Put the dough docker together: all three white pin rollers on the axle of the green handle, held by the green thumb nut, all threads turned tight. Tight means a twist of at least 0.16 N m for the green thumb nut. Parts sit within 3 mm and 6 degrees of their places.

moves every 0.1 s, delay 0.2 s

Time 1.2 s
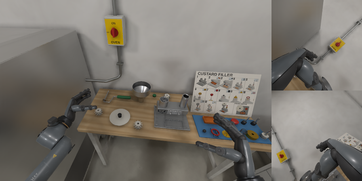C539 R565589300435511575568463564096t517487622i529606624m506607625r482607621e611576171 L443603352584501553553513416096t517513622i529394624m506393625r482393621e407610219

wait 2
Lr501511502
Lr504542495
Lr505563468
Lr504551450
Lr501524457
hold
Lr500501493
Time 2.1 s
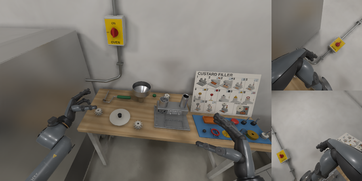C539 R565589300435511575568463564096t517487622i529606624m506607625r482607621e611576171 L443603352584501554553513416096t517513622i529394624m506393625r487459582e407610219

Lr500499495
R503498503501500503500 L500504498500499501500
R507495507503500509500 L501510496499498503500
R514492513505500517500t500503501i500499501m500499500r500499500 L503519493498496506500t500497501i500501500m500501500r500500499
R520489519508500524500t500507502i500496501m500498500r500497500 L505527489497495510500t500493502i500503501m500504500r500500497
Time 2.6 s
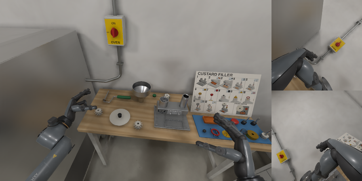C539 R566588301435508575569465563096t517487622i529606624m506607625r482607621e612577173 L443604351584502554554513417096t517513622i529394624m506393625r487460567e408611217

R526487522511500530500t500503501i500499501 L509534486497494512500t500498501i500501500m500502500r500500499
R530486523514500534500t500499500i500499501r500499500 L513536484496494514500t500494501i500504501m500504500r500500499
R532487521517500536500t500501500i500498501r500499500 L518536484495495516500t500499500i500503501r500500501
R532489518519500536500t500501500i500499500 L523533486494497517500t500500501m500501500r500500501
R531494516519500535500t500502501i500499501r500498500 L528529491493499516500t500501500m500501500
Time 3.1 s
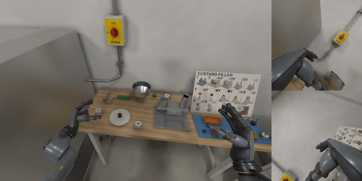C539 R579580312443460572580492560096t517490623i529603624m506605625r482604621e613591186 L448621345576522562558519421094t517508623i529398624m506397625r487460566e421614208

R530497516519501534500t500505502i500497501m500498501r500497500 L533525496492500515500t500496501i500504500m500503500r500500499
R527501515520501534500t500501500i500499499m500497500 L538521503490501515500t500497500i500502500r500500501
R525504515521501534500t500502500m500499500r500498500 L542518510489503514500t500495501r500500501e489509528
R522507516520501534500t500508502i500496501m500498500 L542515516489504512500t500487501i500504501m500506500r500500498e482511542
R519510517520502535500t500501500i500501499m500496500r500498500 L539513521488504510500t500499500i500502500m500501500r500499500e485512550
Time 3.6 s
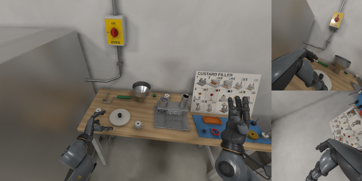C539 R596576320486413547575522562090t517494624i528599626m506603625r483601621e602612203 L465636343564552556553523418087t517504624i528402625m506400625r487460567e426618212

R516513517520502535500t500501500m500499500 L534511522489504508500t500495500i500503500m500504500r500500499e492510551
R513515518521502534500t500511501i500497500m500496500r500497500 L528508520491504506500t500504499i500499499m500502500r500500501
R509517520520502534500t500499499i500503498r500498500 L521505516494503504500t500501500i500499500
R505517522520501534500i501505498m500496500 L514503511496502502500t500496500i500502500m500504500r500500499
R500518524520501535500t500494498i501507497r500499500e471502545 L508501506497501501500t500502499i500502500m500500501r500500501
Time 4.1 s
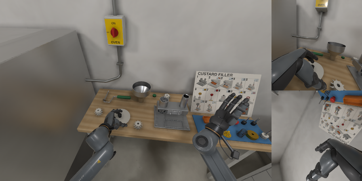C539 R608583328546412511557539572076t517503625i528591627m506599625r483598621e583624226 L483643353559570540544515411078t517499624i528404625m506405625r487460566e423623235

R496518526520501535500t500498499i501505497r500498500e487494546 Lt500499500i500501500m500502500r500500501
R492519528519501535500t500501500m500498500e497488546 Lt500504499m500498500r500500501
R490519529519501535500i500504498r500498500e500484544 L500500500
R486517530519501535500t500506501i500503500r500498500e499481542 L500500500i500501500
R481516532519501535500t500512501i500497502m500497500r500497500e499480539
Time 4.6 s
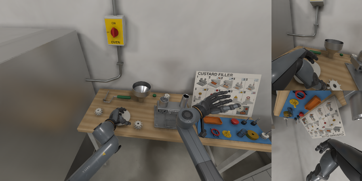C539 R608594341590459485532539586081t517498624i528596625m506596625r483596621e575621250 L486644355558573537542512410077t517500624i528405625m506406625r487460567e423623239

R477515533519502536500t500501500i500495500e499479536
R474514533520502536500t500498499i500498499e499478532
R471512533520503536500t500496499m500498500r500499500e500478528
R468511533519503535500t500500499i500498500r500498500e501479525
R465509532519504535500t500501500i500495500m500498500r500498500e502480521
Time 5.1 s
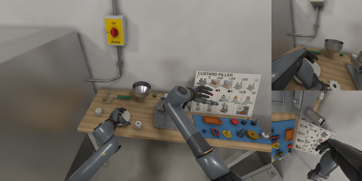C539 R596605358593528478516521596075t517502624i528595625m506593625r483593621e574609269 L486644355558572537542512410079t517501623i528406625m506405625r487460567e423624239

R463507531520506536500t500502500m500498500r500498500e501482517
R461505529519508536500i500496500m500498500r500498500e499486514
R459505527519509535500t500505500i500500501r500497500e498489511
R458503523518511534500t500511500i500497500m500497499e498492507
R460502518517513532500t500502500i500500499m500499500r500497500e499495504
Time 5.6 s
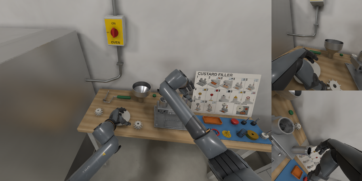C539 R575611375553584490522498598069t517504624i527590625m506590625r484590621e574600278 L486644355558572537542512410079t517501623i528406625m506405625r487460567e423623239

R464502513514514528500t500506500i500496500m500497500e501497502
R470501508511514523500t500497500i500498500e503498501
R478501505508511518500e501500500
R485501503505508512500e501501499
R492501501503505507500e501500499
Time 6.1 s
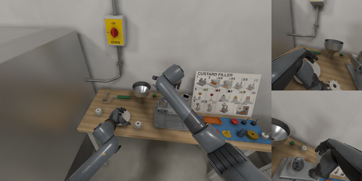C539 R554613383505600507548492587060t517510624i527587625m506586625r484587621e574598280 L486644355558572537542512410079t517501623i528406625m506405625r487460567e423624239

R497500500
hold
hold
hold
B502500504
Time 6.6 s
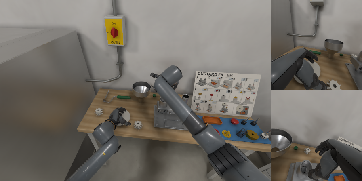C539 R551613384497599511554493584062t517508624i527586625m506586625r484587621e574598280 L486644355558572537542512410079t517501623i528406625m506405625r487460567e423624239

B507500516
B514500533
R498501502 L499501502 B521501549
L497502502 B526501560
R497501503 L497501502500500500500 B529502567
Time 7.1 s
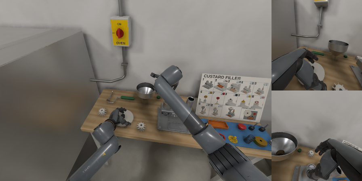C539 R550613384496599511553493584062t517508624i527586625m506586625r484587621e573598280 L486644355558572537542512410079t517501623i528406625m506405625r487460567e423624239

L499500500 B531502571
B532502572
B530502567
B527502561
R500500499 B522501550
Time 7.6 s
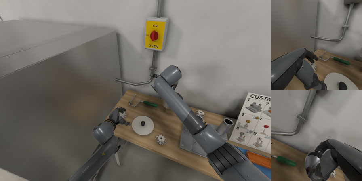C539 R550613384497599510553493584062t517508624i527586625m506586625r484587621e573598280 L486644355558572537542512410079t517501623i528406625m506405625r487460567e423623238

B516501534
R502499497 B509501518
L502498498
R503499498
L502499499
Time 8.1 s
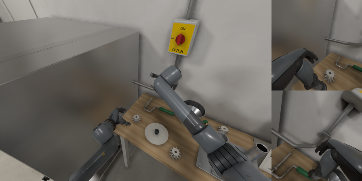C539 R551614384497599510554493584062t517508624i527586625m506586625r484587621e574598279 L486644355558572537542512410079t517501623i528406625m506405625r487460567e423623238

hold
hold
hold
R500499499
hold
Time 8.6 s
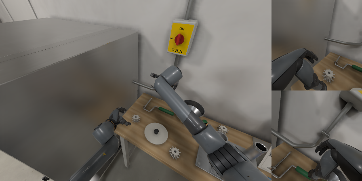C539 R551614384497599511553493584062t517508624i527586625m506586625r484587621e574598279 L486644355558572537542512410079t517501623i528406625m506405625r487460567e423624238

hold
hold
R500508501 B500500500
R501517503
R501528504
R502537506
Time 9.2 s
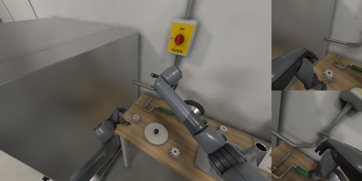C539 R551616384497599510553493584062t517508624i527586625m506586625r484587621e574599279 L486644355558572537542512410079t517501623i528406625m506405625r487460567e423624239

R502545507e502504496
R502548507e505501498
R503543506e501501499
R502534505
R501524503
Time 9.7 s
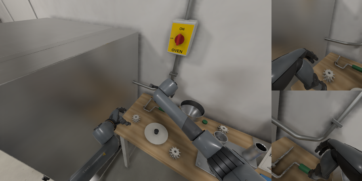C539 R552637387497599510553493584062t517508624i527586625m506586625r484587621e574601278 L486644355558572537542512410079t517501623i528406625m506405625r487460567e423624238

R500515502
R500507501
R500503501
hold
hold
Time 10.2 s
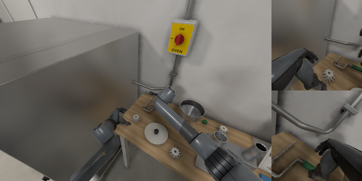C539 R552647389497599510553493584062t517508624i527586625m506586625r484587621e572601277 L486644355558572537542512410079t517501623i528406625m506405625r487460567e423624238

hold
R500505500t500502500r500499500
R500512501500501501500t500507500i500497500m500498500r500496500
R500520502t500504500i500496500m500496500
R500525503t500504500i500496500m500495500r500495500
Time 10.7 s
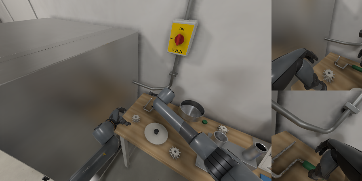C539 R552650389496599510554493584059t517510624i527586625m506586625r484585621e571601278 L486644355558572537542512410079t517501623i528406625m506405625r487460567e423624239

R500526503i500496500m500495500r500496500
R499523503t500506500m500499500r500496500
R499518502t501516498i499492499m500496499
R499512501t500499500i500499500m500499500
R500506500t500506499i500494499m500495499r500499500
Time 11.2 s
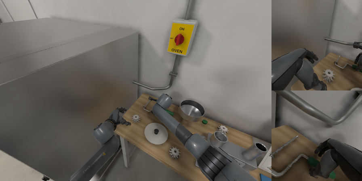C539 R552662390496599510554494584044t517519623i526579625m506580624r485579621e565601279 L486644355558572537542512410079t517501623i528406625m506405625r487460567e423624238

Rt499493500i500501500m500499500
Rt499496500
Rt500500501i500499501m500498501r500497500
Rt500504500i500496500m500496500r500495500
Ri500495500m500495500r500495500
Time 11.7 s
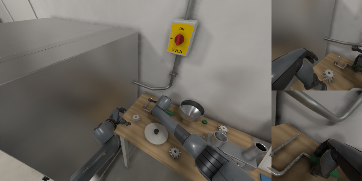C539 R552664391496599511554493584043t517517623i526577625m506577624r485578621e564601279 L486644355558572537542512410079t517501623i528406625m506405625r487460567e423624239

Rt500504500i499494500m500495500r500495500
Rt500503500m500495500r500495500
Rt500503500i500495500m500495500r500495500
Rt500503500i499494500m500495500r500495500
Rt500503500i499494500m500495500r500495500
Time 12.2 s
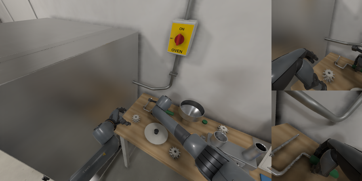C539 R552664391496599510554493584029t517523623i525569625m506569624r485569621e564601279 L486644355558572537542512410079t517501623i528406625m506405625r487460567e423624239

Rt500503500i499494500m500495500r500495500
Rt500499500i500499500m500495500r500495500
Rm500495500r500495500
Rt500508498i500495498m500499499r500499500
Rt502522494i499487496m500497498r500498499
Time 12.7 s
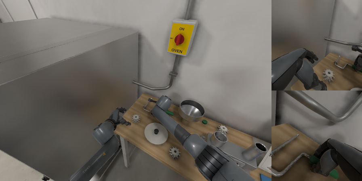C539 R552664391496599511554493584023t517523624i525564625m506562625r486563621e564601279 L486644355558572537542512410079t517501623i528406625m506405625r487460567e423624239

Rt503533489i499482494m500494497r500496499
Rt504534488i498481493m500492497r500495498
Ri498480492m500491496
hold
Rt504533487
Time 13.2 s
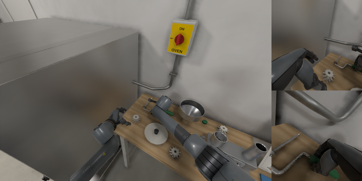C539 R552664391496599510554493584019t517527623i525562625m506562624r486562621e564601279 L486644355558572537542512410079t517501623i528406625m506405625r487460567e423624238

hold
Rt503525492i499484495m500494498r500497499
Rt501509498i500495498m500498499r500499500
Rt500499500i500501500m500501500r500501500
Rt500499500i500501500m500501500r500501500
Rt500498500i500501500m500502500r500502500
Rt500498500i500502500m500502500r500502500
Rt500496500i501507500m500505500r499507500
Rt500497500m500505500
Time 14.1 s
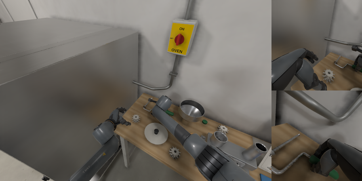C539 R552664391496599511554493584024t517524624i525565625m506565624r486564621e564601279 L486644355558572537542512410079t517501623i528406625m506405625r487460567e423624238

Rt500499500i500504500
Rt500501500m500502500
Rt500502500
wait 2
R500499500
R500497500
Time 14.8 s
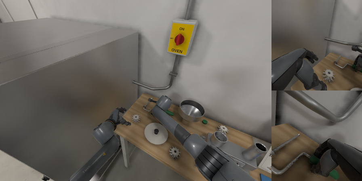C539 R552664391496599511554493584031t517523624i526571625m506570624r485571621e564601279 L486644355558572537542512410079t517501623i528406625m506405625r487460567e423624239

hold
hold
hold
Rt500505500i499494500m500495500r500494500
hold
Rt499500500i499493500m500495500r501494500
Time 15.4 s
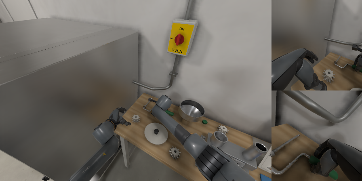C539 R552663391496599510554493584029t517523624i526570625m506569624r485570621e565601279 L486644355558572537542512410079t517501623i528406625m506405625r487460567e423624239

Rt500498500i499493500m500495500r501494500
Ri500498499m500495500r501494500
Rm500495500r501494500
Rm500497500r500499499
Rt501515497i499491498m500498499r500497499
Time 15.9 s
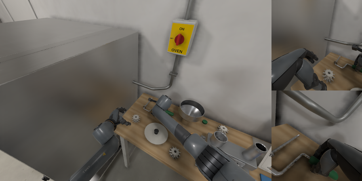C539 R552663391496599511554493584024t517522624i525563625m506562625r486561622e565601279 L486644355558572537542512410079t517501623i528406625m506405625r487460567e423624239

Rt502528492i499484496m500495497r500496499
Rt503536487i498480493m500491496r500496499
Rm500491496r500495498
Rt504535487i498479492m500490496r500494498
hold
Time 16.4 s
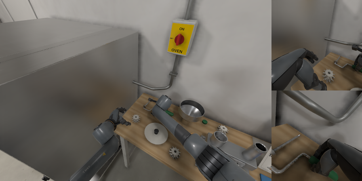C539 R552663391496599511554493584019t517525624i525561625m506561625r486560621e565601279 L486644355558572537542512410079t517501623i528406625m506405625r487460567e423624239

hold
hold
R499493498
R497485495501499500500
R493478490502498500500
